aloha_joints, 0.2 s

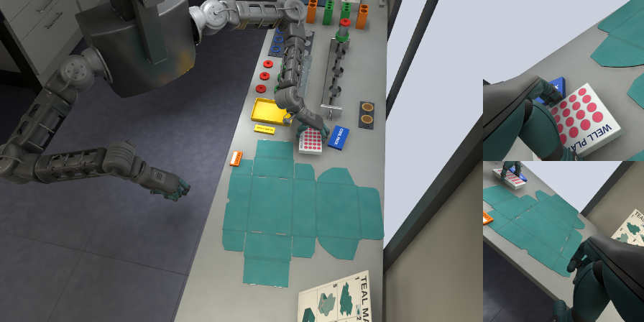R joints 47 63 -44 124 77 -68 2, 466 -190 188, -1 -1 -100, 64 76 -1, 30, tips 16 16 107, 16 78 108, 6 44 74, -10 40 66. L joints 45 75 -71 119 31 -79 102, 465 404 29, 0 -1 -100, -67 -74 0, 80, tips 15 0 124, 24 -96 125, 6 -96 125, -11 -43 55. Torso joints 305. Base. Camera 1084 -334 1178, -49 32 -81, 58 82 -2
[0.789, 1.315, -1.231, 2.082, 0.537, -1.381, 1.778, 0.84, 0.015, 0.000, 0.124, 0.024, -0.096, 0.125, 0.006, -0.096, 0.125, -0.011, -0.043, 0.055, 0.819, 1.101, -0.774, 2.163, 1.339, -1.189, 0.034, 0.31, 0.016, 0.016, 0.107, 0.016, 0.078, 0.108, 0.006, 0.044, 0.074, -0.010, 0.040, 0.066, 0.305, 0.000, 0.000, 0.000]

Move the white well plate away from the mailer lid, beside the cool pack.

[0.775, 1.304, -1.238, 2.068, 0.519, -1.368, 1.789, 0.69, 0.015, -0.023, 0.124, 0.023, -0.083, 0.126, 0.006, -0.084, 0.124, -0.010, -0.043, 0.056, 0.818, 1.102, -0.774, 2.163, 1.339, -1.188, 0.034, 0.31, 0.016, 0.016, 0.108, 0.016, 0.078, 0.108, 0.006, 0.044, 0.074, -0.010, 0.040, 0.066, 0.305, 0.000, 0.000, 0.000]
